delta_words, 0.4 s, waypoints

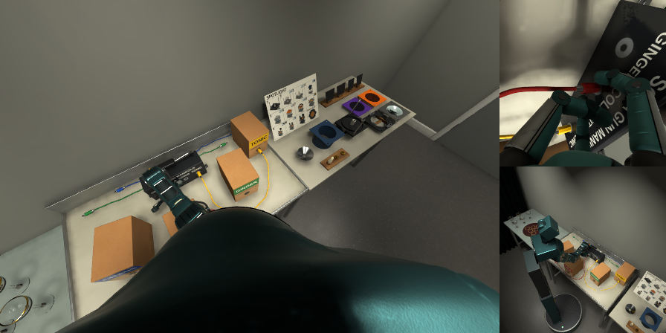R -380 802 338, -22 87 43, -39 -49 78, 40, tips 0 30 107, 24 14 152, -24 14 153. Base. Camera 1706, 0 86 51, 100 0 0

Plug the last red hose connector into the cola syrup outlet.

R right 7 up 101 near 16 tipaway 11 ccw 21 tipleft 8 close 1t500500501i500500500m501500500 B500500500
